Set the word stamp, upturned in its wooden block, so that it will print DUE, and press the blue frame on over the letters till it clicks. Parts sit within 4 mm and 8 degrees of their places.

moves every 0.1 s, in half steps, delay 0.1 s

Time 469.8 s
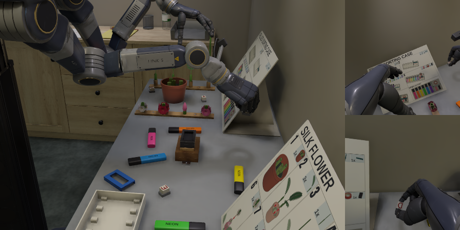C526 R560605479528589536584495446008t515529624i516559626m506544563r490541557l478541551e445572477 L525569553524592468404527505096t515512623i521394624m504394625r487393622l472396602e442590557

B481498488
B467497480
B454496473
B446495468
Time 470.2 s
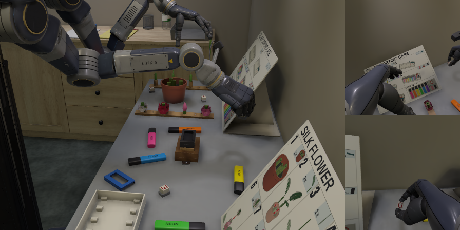C526 R551606470529589535582496443008t515529624i516559626m507545562r490542556l478542551e432572472 L519570546523592467404527509096t515512623i521394624m504394625r487393622l472396602e434590552

B441494465
B439494464
B441495465
B447496468
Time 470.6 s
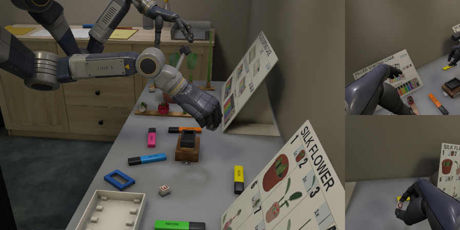C526 R524605450533589532575495434008t515529624i516559626m507545562r490542556l478542551e407572465 L500569529519592465406527519096t515512623i521394624m504394625r487393622l472396602e417590544

B455496473
B465497480
B479498487
B492499495
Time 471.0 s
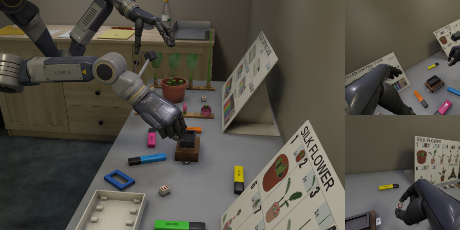C526 R504605439535589529570495429008t515529624i516559626m507545562r490542556l478542551e391572462 L486569519517592463407528526096t515512623i521394624m504394625r487393622l472396602e407590541

hold
hold
hold
hold
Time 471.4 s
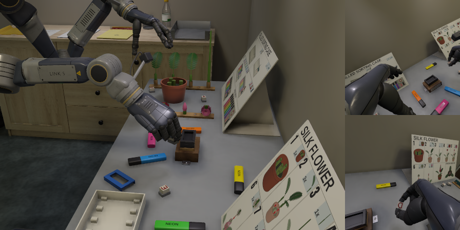C526 R504606438535589529570496429008t515529624i516559626m507545562r490542556l478542551e391572462 L487570519516592463407527526096t515512623i521394624m504394625r487393622l472396602e407590541

hold
hold
hold
R500500498
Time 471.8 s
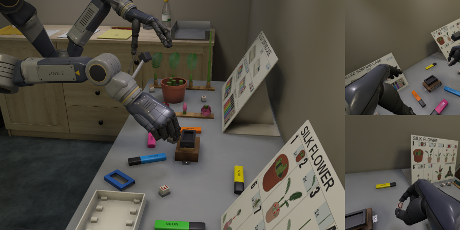C526 R503605438535589529570495429008t515529624i516559626m507545562r490542556l478542551e391572462 L486569519517592463408527526096t515512623i521394624m504394625r487393622l472396602e407590541

hold
R498498502500498500500
R505500522498486498500t502509498r500501500
R517502545498472494500
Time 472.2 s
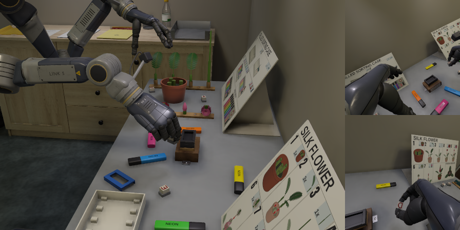C526 R504605439535589529571495430008t515529624i516559626m507545562r490542556l478542551e391572462 L486569519517592463408527526096t515512623i521394624m504394625r487393622l472396602e407590541

R526506571496456492500
R535508590493444490500
R538514598495438488500
R533522586497442488500
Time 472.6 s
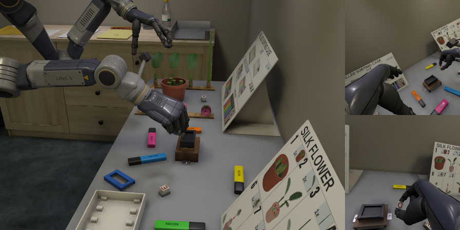C526 R510607456528589537591488459008t516530624i516560626m507545562r490543556l478542550e396574457 L486569519517592463407527526096t515512623i521394624m504394625r487393622l472396602e407590541

R519534553500460492500e527506474
R505538520502480494500
R498524502502492496500
hold
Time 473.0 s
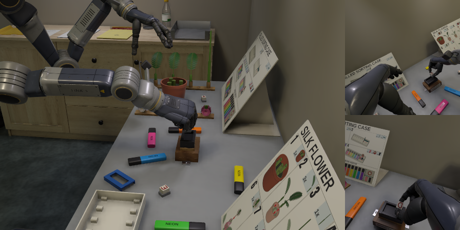C526 R514614466522588542597483483008t516530624i516560626m507545562r490543556l478542550e399576453 L486569519517592463407527526096t515512623i521394624m504394625r487393622l472396602e407590541

R498498498
hold
R500502498
R504510498500496502500
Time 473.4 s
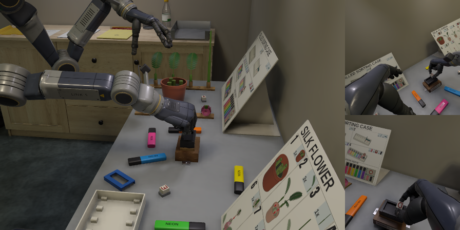C526 R514615466522588543597483484008t516530624i516560626m507545562r490543556l478542550e399576453 L486569519517592463408527526096t515512623i521394624m504394625r487393622l472396602e407590541

R504516498498492504500
R502514498
R500506498
R494502498
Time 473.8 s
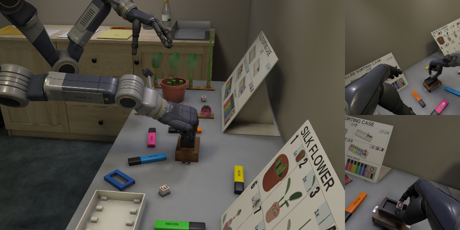C526 R515618466519588543598485487008t516530624i516560626m507545562r490543556l478542550e401576451 L486569518517592463407527526096t515512623i521394624m504394625r487393622l472396602e407590541

R492502498500500502500
R496502496502500508500
R500504494503500514500
R502506494503500516500t499508497
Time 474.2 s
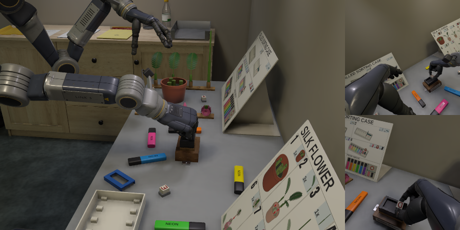C526 R514619466514589544599490487008t516530624i516560626m507545562r490543556l478542550e403575451 L486569519517592463408527526096t515512623i521394624m504394625r487393622l472396602e407590541

R502504494503500514500t500506498i501494498
R502502496500500508500t500502500i500498500
Rt501499500i500501500
Rt501498500i500502500
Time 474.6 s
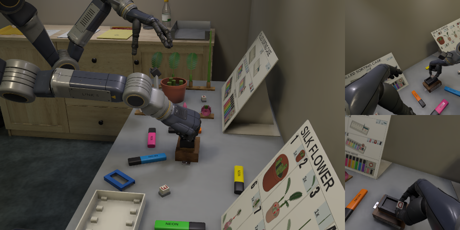C526 R515620465508589544599497487009t516529624i515561626m507545562r490543556l478542550e406573450 L486569519517592463407527526096t515512623i521394624m504394625r487393622l472396602e407590541

R498498498t500496500i500503499
Rt500496500i500505500m500500501
Rt499495500i499507500m500500502r500498504l500499501
Rt499498500m500499507r500499504l501498505
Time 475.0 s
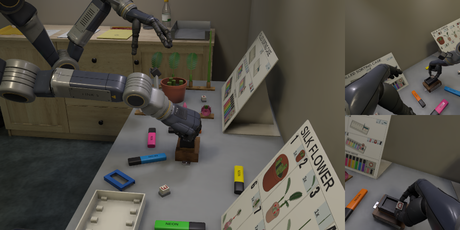C526 R515620465508589544599497487016t516525624i515566626m507545563r490542557l478542551e406573450 L486569519517592463407527526096t515512623i521394624m504394625r487393622l472396602e407590541

Ri500503500m500499505r500498507l501497505
Rm500499507l501499506
Rm500500505r500499505 Li499500500m500508500r500503501
Rm500500505r500500502l500500503 Li497500500m500530494r500525500l501510505
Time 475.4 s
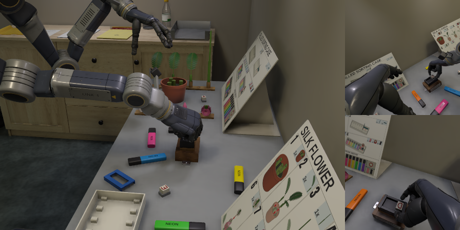C526 R515620465508589544599497487018t515524624i515570626m507543571r490540564l479539557e406573450 L486569519517592463407527526096t515512623i521394624m504395625r487394622l472396602e407590541

Rr500500502 Li495500500m501553474r501555484l504540505
Rl500500501 Li495500500m502551453r502559458l507562483
Rl500500501 Lm502530457r502538446l506552457
Lr502513462l503524456
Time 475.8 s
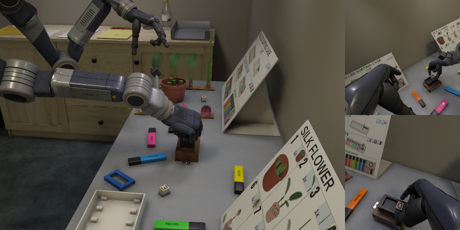C526 R515620465508589544599497487018t515524624i515570626m507544574r490540566l479539559e406573450 L486569519517592463407527526072t515512623i515395624m506455582r489459583l478458587e407590541

Ll500502473
Lr500499497l500500493
R498496498 L498500500t500497501i500508502r500499498l500499496
R498478498 L495510516504496500500t500489502i500517502
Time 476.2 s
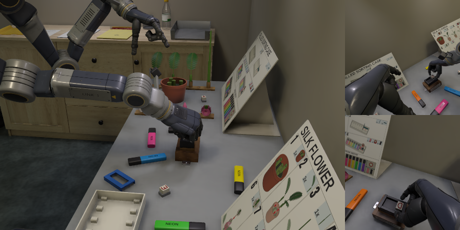C526 R515620465508589544599497487018t515524624i515570626m507544574r490540566l478539560e407573450 L486569519517592463408527526070t515512623i515396624m506457575r490460567l478462561e407590541

R494454494 L494524536508494500500t500489501i500516501r500500499
R479430475500500498500 L491540561512490501500t500488500i500511500
R459420450500498496500e477504517 L491552581514486503500t500490500i500510500
R435442420500498492500e464524506 L489562597518482503500t500489500i500512500
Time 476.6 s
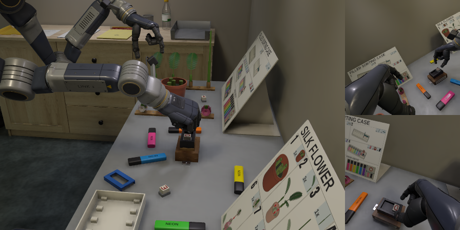C526 R511607460510589544599495487018t515524624i515570626m507544574r490540566l478539560e403573453 L485578532518594472405524521046t515497624i515415626m506457575r490460566l478461559e401593540

R418476396500496492500e453546487 L488568603520480505500t500488500i500511500
R409496387500496492500e452556471 L488570605520480505500t500490500i500505500
R409500385502496492500e456554464 L490570605520480507500t500491500i500503500
R409500385501496490500e460550458 L492570607520480507500t500493499i501511498m500500499r500500499
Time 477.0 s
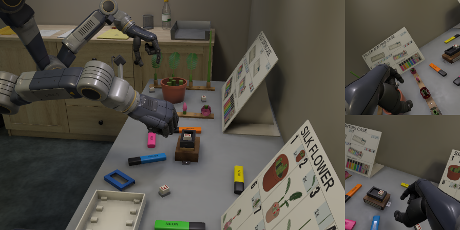C526 R493603437515588544599488489018t515524624i515570626m507544574r490540566l478539560e393584448 L483593556517598489402518510029t515484625i515425626m506457575r490460566l478461559e395595539

R409502385499496490500e463546454 L492572607520480507500t500501500i500501500r500500501
R409502385500496492500e469540450 L490572607521478509500t500496499i500503499r500500501
R409502383502496492500e475534445 L490570607521478509500t500499500i499495500
R409502383502496492500e481530445 L492566603521480509500
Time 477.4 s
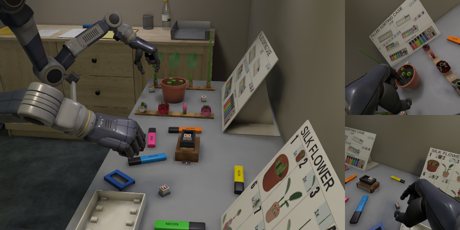C526 R474603413521587545598481492018t515524624i515570626m507544574r490540566l478539560e385593438 L481610580511599505401511497022t515480624i515429625m506457574r490460566l478461559e393595540

R409502385500498492500e489524447 L493564597519480509500i500497501
R412500389500498492500e499518450 L496554566514482507500
R416500395502496492500e511512449 L498542530512484505500
R433502416502496492500e516506457 L500524506508490504500
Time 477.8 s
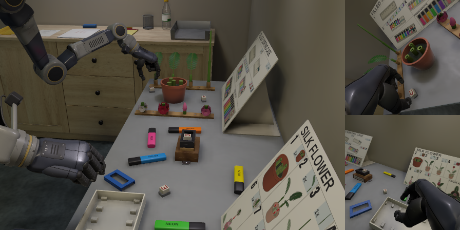C526 R455603390525586545597475494018t515524624i515570626m507544574r490540566l478539560e384597427 L480622595503599516401506485024t515480624i515426626m506457574r490460566l478461559e393595541

R455502442502498492500e512502471
R476500471502498494500
R489500491
hold
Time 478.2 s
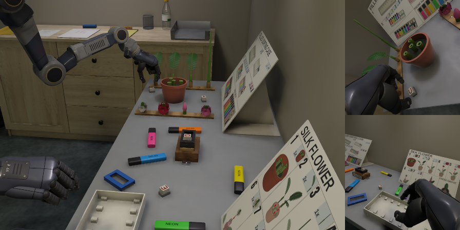C526 R449603382529584546595470495018t515524624i515570626m507544574r490540566l478539560e385597423 L480623595502598518402505483024t515480624i515426626m506457574r490460566l478461559e393595541

hold
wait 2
R500500498 L496496498
hold
hold
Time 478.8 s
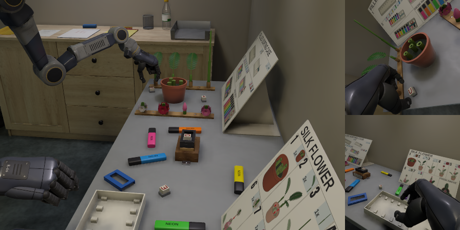C526 R450603382528584546595471495018t515524624i515570626m507544574r490540566l478539560e386597423 L480623595502598518402505483024t515480624i515426626m506457574r490460566l478461559e393595541

hold
R498500498 L500510502500498500500t500498500i500503499r500500499
L504522504500494500500t500494500i500507499m500500498r500500498l501500499
L504530506500494500500t500499500i500501500m500500501r500500499l501500500
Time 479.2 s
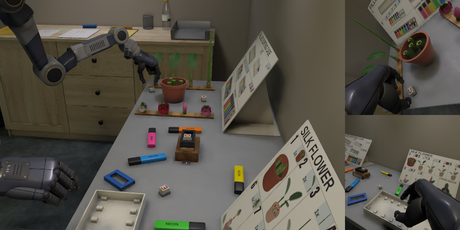C526 R450604382528584546595471495018t515524624i515570626m507544574r490540566l478539560e386597423 L480626596502598518402505481021t515478624i515429625m506457573r490460566l478461559e393595540

L504532508502494500500t500496500i500504500m500500499l501500500
L502528506t500498500i500501500m500500501r500500501
L500522504i500502500
L498512502500500500500t500493499i500506499m500500498r500500498l500500498
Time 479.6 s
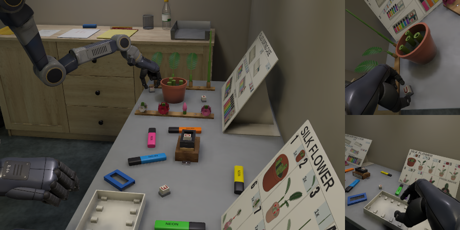C526 R450604382528584546595471495018t515524624i515570626m507544574r490540566l478539560e386597423 L481632597501598519402505479016t516475624i516431625m506457573r490460566l479461559e393595540

L498504500t499496500i499504500m500500501r500500501l500500501
Lr500500501
L498498498t500498501i500502501r500500501
Lt500497500i500504500
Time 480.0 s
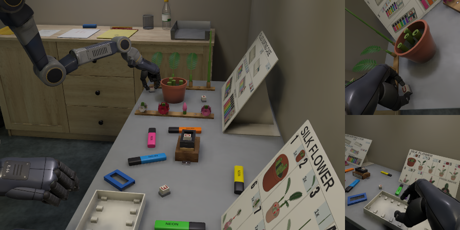C526 R450604382528584546595471495018t515524624i515570626m507544574r490540566l478539560e386597423 L481633597501598518402505479010t515471624i515435625m506457574r490460566l479461560e393595540

Lt500496500i500505500
Lt500495500i501506500
Lt500497499i500503499l500500499
L498494500t501493498i501507498m500500497r500500497l500500498
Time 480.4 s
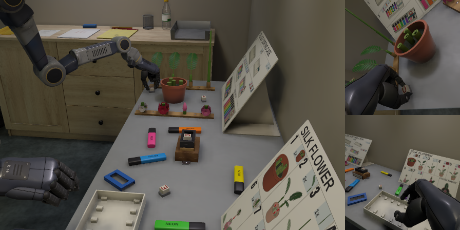C526 R450604382528584546595471495018t515524624i515570626m507544574r490540566l478539560e386597423 L481633597501598518402505479007t515469625i515437626m506457574r490460566l479461560e393595540

L498478500t501491497i501508497l500500497
L498452498t501490497i502509497m500500497r500500497
L498420498m500500497r500500497l501499497
L502394492m500500497r500500497
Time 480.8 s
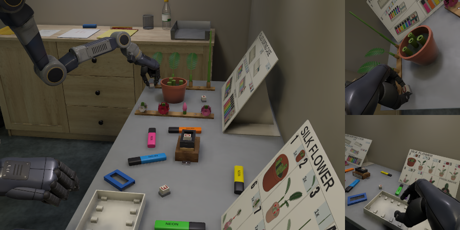C526 R450604382528584546595471495018t515524624i515570626m507544574r490540566l478539560e386597423 L481623597501598518402505479005t515468624i516438625m507457571r490460562l479460556e394594541

L506388470500502500500m500500497r500500497l501499498
L513400441500504498500m500500497r500500497l500500498
L523432409500508498500e510500495
L529466382500510498500m500500497r500499497l500500498e505508482
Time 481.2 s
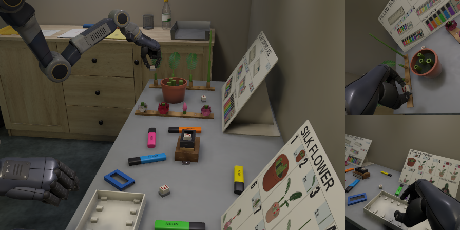C526 R450604382528584546595471495018t515524624i515570626m507544574r490540566l478539560e386597423 L485603586503598519402506482005t515468624i516438625m507457567r490460559l479460554e398592543

L533488370500510498500
L532496366500510496500m500500497l500499498
L532500366500510496500
R498500500 L532500366500510496500m500499498r499499499
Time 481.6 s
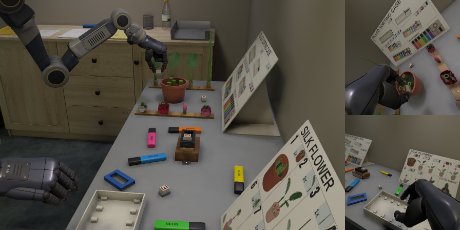C526 R450604382528584546595471495018t515524624i515570626m507544574r490540566l478539560e386597422 L492602557507598519401509489005t515468624i516438625m507456564r490459557l478459552e399595536

L533498368500510496500
L533498368500512496500
L533500368500512496500m500499500r500498499e529492486
L535500368500510496500
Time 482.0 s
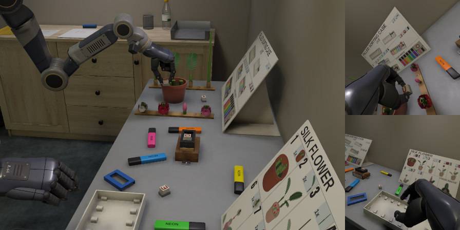C526 R450604382528584546595471495018t515524624i515570626m507544574r490540566l478539560e386597423 L500602528511598518401511497006t515468624i516438625m507455563r490458556l478459551e403595531

L535498368500510496500
L533498368498510496500
L533498370498510496500
L533500370500510496500
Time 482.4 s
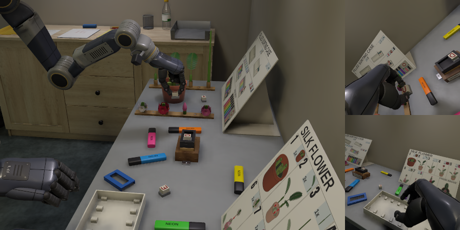C526 R450604382528584546595471495018t515524624i515570626m507544574r490540566l478539560e386597423 L508602499514598517401514505006t515468624i516438625m507455563r490457556l478459551e414591526

L531506374500510496500
L527514384500510496500e546474465
L519538415500510496500
L511558447498508496500
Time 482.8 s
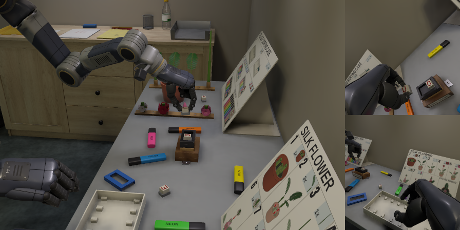C526 R450604381528584546595471495018t515524624i515570626m507544574r490540566l478539560e386597423 L514606475518597516402516512006t515468624i516438625m507455563r490457556l478459551e423587518

L503560476498506498500t502492498
L500546494
L498526500500502498500
hold
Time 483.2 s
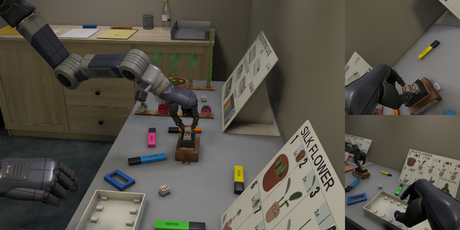C526 R450604382528584546595471495018t515524624i515570626m507544574r490540566l478539560e386597423 L515616471519597515403517515006t516468624i516438625m507455563r490457556l478459551e420589517

hold
hold
hold
hold
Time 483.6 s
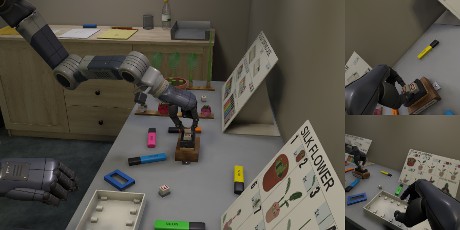C526 R450604382528584546595471495018t515524624i515570626m507544574r490540566l478539560e386597423 L515616471519597515403517515006t516468624i516438625m507455563r490457556l478459551e420589517

L498498504
hold
hold
hold
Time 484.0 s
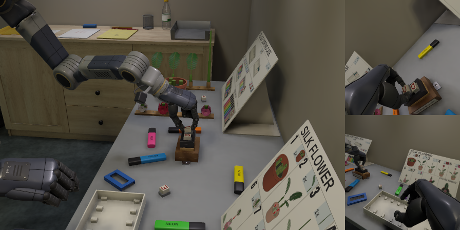C526 R450604382528584546595471495018t515524624i515570626m507544574r490540566l478539560e386597423 L515616472519597515403517515006t516468624i516438625m507455563r490457556l478459551e420589517

L498500504
L498502506500498502500
L498504506
L498504502
L494504500
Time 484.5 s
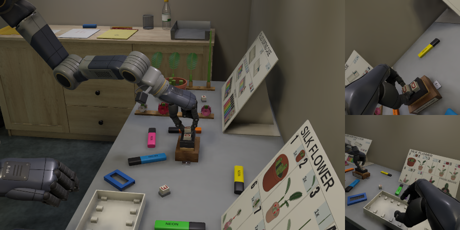C526 R450604382528584546595471495018t515524624i515570626m507544574r490540566l478539560e386597423 L515617472518597515402516514006t516468624i516438625m507455563r490457556l478459551e420589517

L494504500500500502500
L498504500500500508500
L500508498503500514500
L502506494503500516500
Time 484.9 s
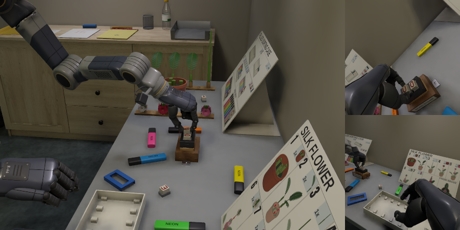C526 R450604382528584546595471495018t515524624i515570626m507544574r490540566l478539560e386597423 L514618472514598516402512514006t516468624i516438625m507455563r490457556l478459551e422588516

L502506494501500514500t500494498i500506498
L502504496500500508500t500498500i500502500
Lt500501500i500499500
Lt501503500i501498500
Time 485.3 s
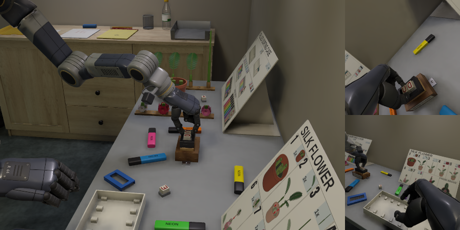C526 R450604382528584546595471495018t515524624i515570626m507544574r490540566l478539560e386597423 L515620471506598517401504514007t516468624i516437626m507455563r490457556l478459551e425585515

Lt501504500i501497500
Lt500505500i500497500
Lt499505500i499496500m500501505r500502504l500501502
Li499496500m500501506l500502505
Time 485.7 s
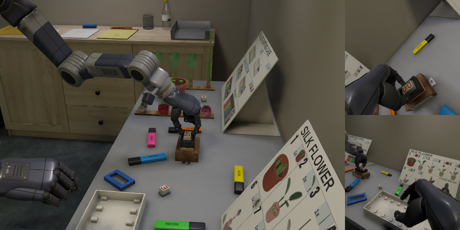C526 R450604382528584546595471495018t515524624i515570626m507544574r490540566l478539560e386597423 L515620471506598517401504514014t516473624i516434626m507455563r490457556l478459551e425585515

Li499498500m500500506r500502507l500501504
L498496500m499500506r500500504
L498476500m500500502r500500504l501500502
L493456490496496500500t500502500i500499500m500500502r500500502
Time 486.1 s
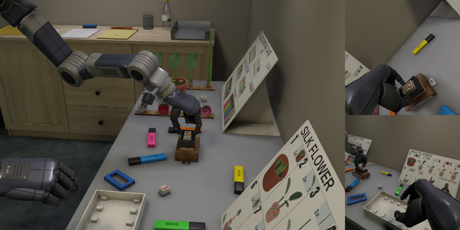C526 R450604382528584546595471495018t515524624i515570626m507544574r490540566l478539560e386597423 L515619471506598517401504514017t516475624i515431626m506456571r490459562l478460556e425585515

L475456453482480501500m500500502r500500502l500500502
L457468412466462500500t500503500i500498500m500501503r500500502l500500502
L444482389458450496500i500498500m500500502e491504450
L439494381456446493500t500503500i500497500m500500501r500501501
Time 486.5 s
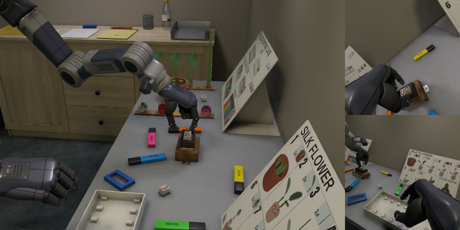C526 R450604382528584546595471495018t515524624i515570626m507544574r490540566l478539560e386597423 L509611458505600501400505494020t515478624i515429626m506457573r490459565l478460558e425585507

L437502379455446489500
L439510385457448486500t500502500l501501501
L451532411465456484500
L465554440473466486500
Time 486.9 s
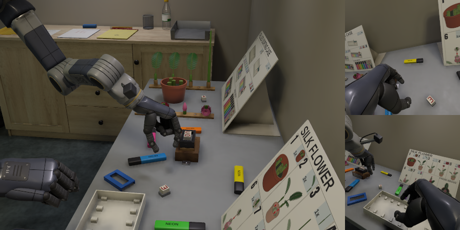C526 R450604382528584546595471495018t515524624i515570626m507544574r490540566l478539560e385597423 L496613431519595474411505455024t515480624i515426626m506456574r490460566l479461559e419587495

L480560469481478491500
L493548490490488495500
L498526502
L498508502
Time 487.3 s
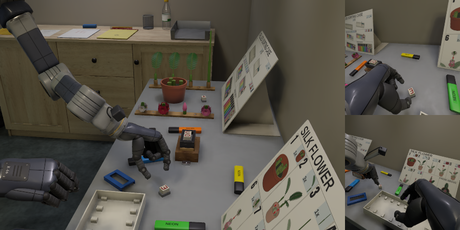C526 R450604381528584546595471495018t515524624i515570626m507544574r490540566l478539560e386597423 L493624425529590467419505442024t515480624i515426626m506456574r490460566l479461560e415589493

hold
hold
L506508500t500498500i500503499
L512520497500498500500t500493500i500507499m500500498r500500498l500499498
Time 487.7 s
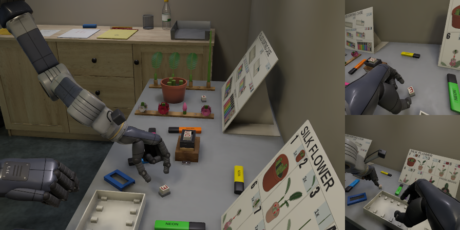C526 R450604382528584546595471495018t515524624i515570626m507544574r490540566l478539560e386597423 L494625425529590467419505442023t515480624i515427625m506456574r490460566l479461560e416589493

L514528493500496500500t500499500i500501500m500500501r500500501l500499500
L516528491t500496500i500504500m500500499r500500499l500500499
L514524493t500499500i500501500m500500501r500500501l500500501
L506520496t500497500i500503500
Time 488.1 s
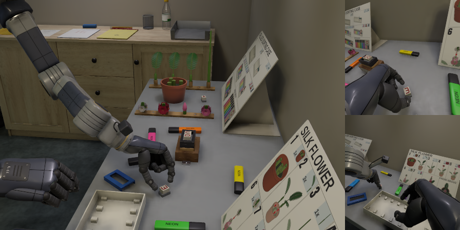C526 R450604381528584546595471495018t515524624i515570626m507544574r490540566l478539560e385597423 L497632423529590468420505440017t515476624i515431625m507456573r490460565l479461559e417586490

L502512498l500500501
L500504500t500496500i500503500
Li500504500
Lt500496500i500504500
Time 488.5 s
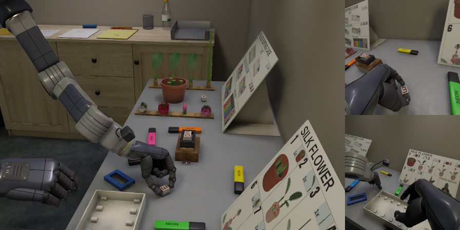C526 R450604381528584546595471495018t515524624i515570626m507544574r490540566l478539560e385597423 L498633422530590467420505440012t515472624i516434625m507456574r490460566l479461560e418586489

Lt500496500i500504500
Li500504500
Lt499496500i500504500
Lt500498499i500503499
L498496502t500494498i501506498m500500498r500500498l500500498
L498480502t501493497i501507497m500500497r500500497l501500497
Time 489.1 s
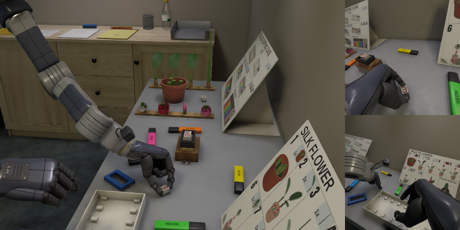C526 R450604381528584546595471495018t515524624i515570626m507544574r490540566l478539560e385597423 L498633422530590467420505440007t515469624i515438625m507456574r490460566l479461560e418586489

L498458502t501491498i501508498m500500497
L500426504i501507498m500500497r500500497l501499497e514494507
L503402512500502498500m500500497r500500497
L510400535500512498500t500493498m500500497l500500498
